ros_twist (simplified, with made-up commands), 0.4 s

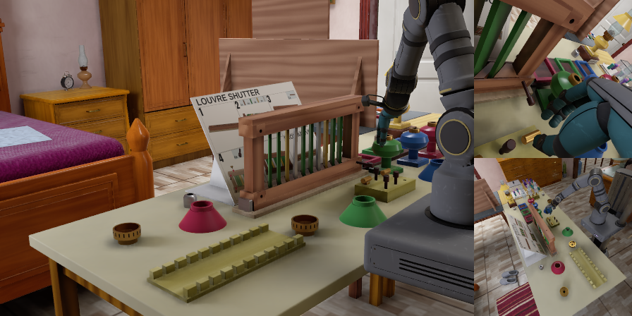R 404 -333 139, 13 2 -99, 48 -88 4, 18, tips 12 24 104, 20 55 106, 5 55 105. Base. Camera -262 1007 479, 64 -72 -25, -75 -66 -3

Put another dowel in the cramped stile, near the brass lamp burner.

twist: {linear: {x: 0.011, y: 0.007, z: -0.043}, angular: {x: -0.36, y: 0.46, z: 0.42}}
gripper: {position: 0.018}
thumb: {thumb_x: 0.000, thumb_y: 0.000, thumb_z: 0.000}
index: {index_x: 0.000, index_y: 0.000, index_z: 0.000}
middle: {middle_x: 0.000, middle_y: 0.000, middle_z: 0.000}
cmd_vel: {linear: {x: 0.000, y: 0.000}, angular: {z: 0.000}}
